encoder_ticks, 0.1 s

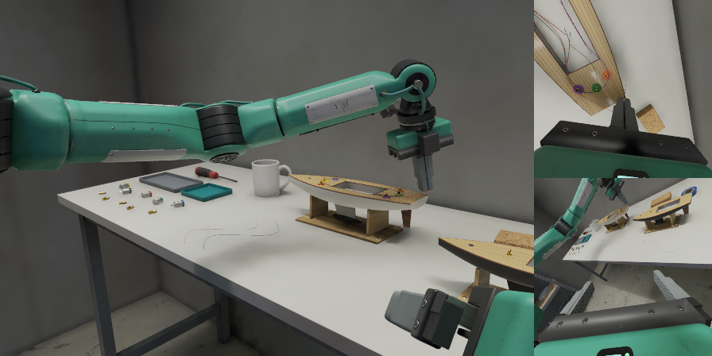R joints 44 21 -21 98 -88 87 -15, 608 -66 975, -2 90 -43, 89 -18 -42, 110. L joints 77 43 -56 55 -120 93 105, 773 516 920, 20 10 -97, 96 17 21, 1. Torso joints 537. Camera 477 -300 1153, -2 97 -25, 100 1 -4
2552,2290,1809,3159,1051,3037,1876,110,2926,2543,1412,2676,688,3110,3245,1,537

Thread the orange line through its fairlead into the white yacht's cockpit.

2552,2290,1810,3159,1051,3037,1876,110,2924,2530,1424,2662,656,3140,3499,5,537
